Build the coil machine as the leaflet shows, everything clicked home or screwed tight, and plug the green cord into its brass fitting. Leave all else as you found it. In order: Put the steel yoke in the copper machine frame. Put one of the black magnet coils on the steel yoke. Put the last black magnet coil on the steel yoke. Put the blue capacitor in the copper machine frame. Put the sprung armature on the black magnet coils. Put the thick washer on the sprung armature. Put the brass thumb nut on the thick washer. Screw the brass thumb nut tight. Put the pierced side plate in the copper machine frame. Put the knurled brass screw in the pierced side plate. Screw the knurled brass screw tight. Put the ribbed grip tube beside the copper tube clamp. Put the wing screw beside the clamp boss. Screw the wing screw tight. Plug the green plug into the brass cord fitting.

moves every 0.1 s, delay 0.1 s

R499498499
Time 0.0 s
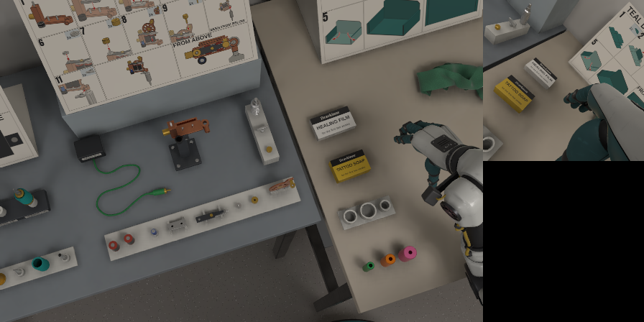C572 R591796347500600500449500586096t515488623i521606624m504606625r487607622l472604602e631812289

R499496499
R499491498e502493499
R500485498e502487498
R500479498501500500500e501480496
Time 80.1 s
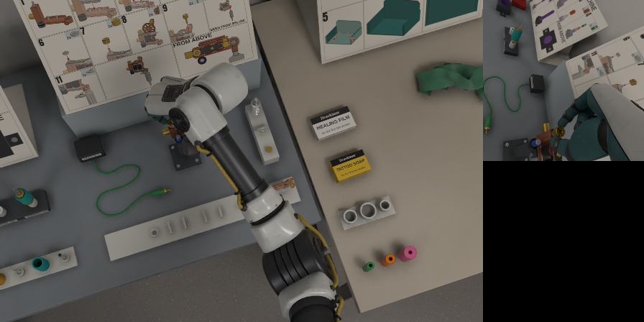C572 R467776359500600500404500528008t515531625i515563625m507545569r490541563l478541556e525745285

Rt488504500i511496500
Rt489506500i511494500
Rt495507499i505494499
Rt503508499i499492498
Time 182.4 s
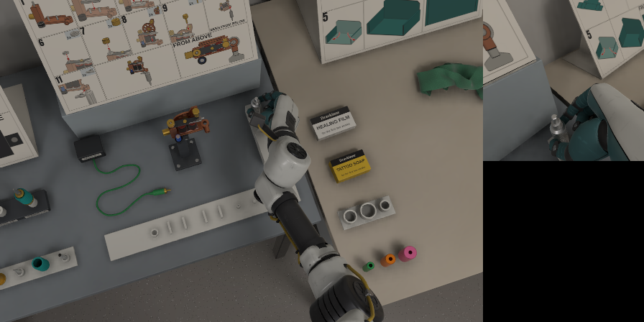C572 R510814383443571542559500580009t515530625i515564626m506543574r490540566l479539559e546761268

Rt500502499i500498499
Rt500508498i501493498m500500499r500500499l500500499
Rt501515495i502487495m500500497r500500497l500500497
Rt502518494i503484494
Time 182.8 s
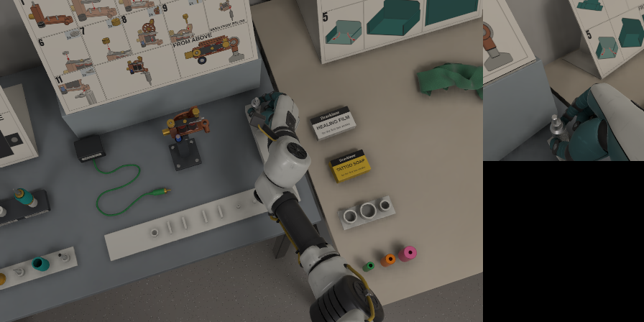C572 R510814383443571542559500580008t515531624i515563625m506543573r490540565l479539558e546761268

Rm500500497r500500497l501501497
Ri503484495m500500497r500500497l501501498
Ri502484495m500500497l501501498
Rm500500497r500500497l500500498
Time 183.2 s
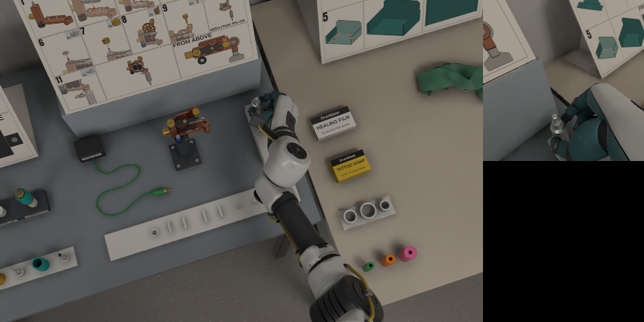C572 R510814383443571542559500580006t515532624i516563625m506543569r490540561l479540555e546761268

hold
Rm500500497r500501497l500500498
R500493499
R500484499m500500497r500501498l500501498
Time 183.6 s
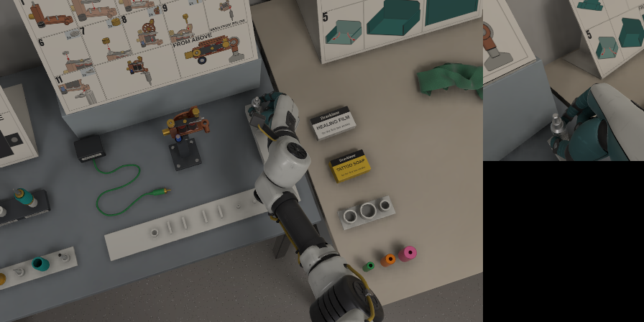C572 R510813383443571542559500580007t515532624i515563625m506544566r490541558l479540553e546761268

R500476499
R500472498
R498474496m500501498r500501499l500501499
R494479493
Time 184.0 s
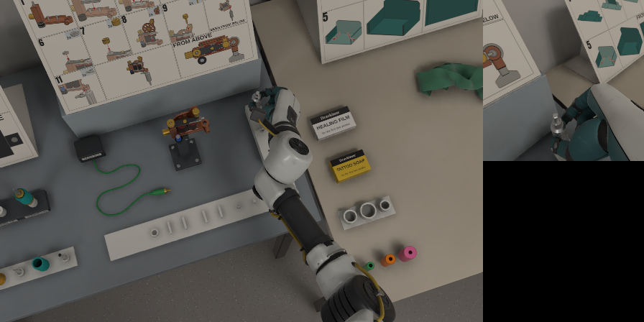C572 R510804383443571542560500580007t515532624i515563625m507544564r490541557l478541551e552760268

R486489486
R476498478501500500500r499502499
R467506471
R461511468
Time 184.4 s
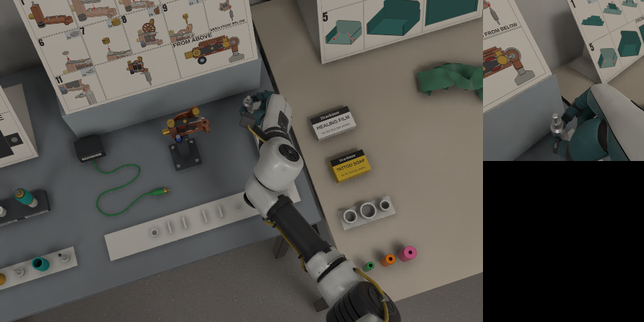C572 R502803376443570543560499580007t515532624i515563625m507545563r490543556l478542551e552764263

R460510470
R462506475
R468500482
R476496488
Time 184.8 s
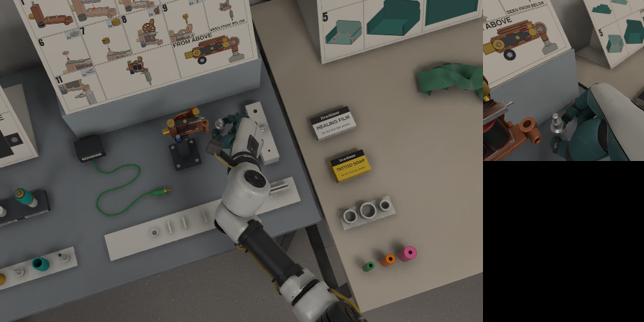C572 R487806366443570543560499580007t515532624i515563625m507545563r490543556l478542551e542769257

R485494492
hold
hold
hold
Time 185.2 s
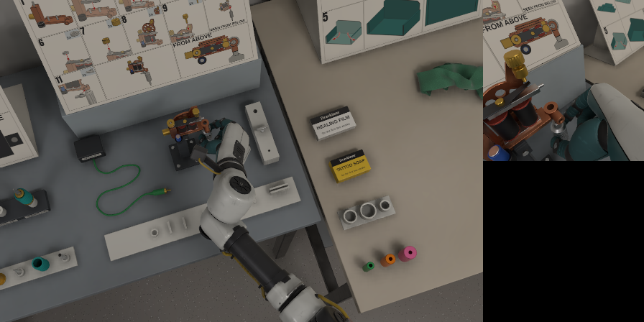C572 R483805364443570543560499580007t515532624i515563625m507545563r490543556l478542551e540770256

hold
R499497499500500499500
R499495498500500498500
R498494498501500497500
R499495498
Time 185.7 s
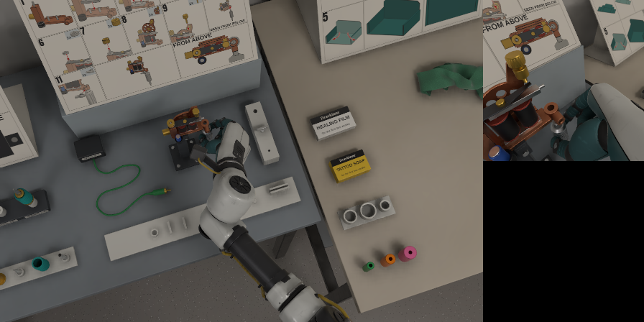C572 R483804364444571543560498580007t515532624i515563625m507545563r490543556l478542551e539770256

R499495498501500498500
R500493498
R500492499
R500492499
